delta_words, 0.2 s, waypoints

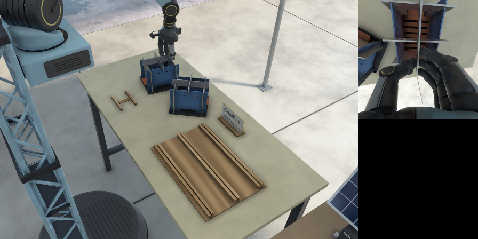R -59 925 1525, -5 100 7, -36 -9 93, 0, tips 0 -12 175, 30 8 178, 0 8 178, -30 8 177. Camera 1940, 0 67 74, 100 0 0

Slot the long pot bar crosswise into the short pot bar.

R down 6 near 1 tipaway 0t500525486i500487494m500488495r500488495
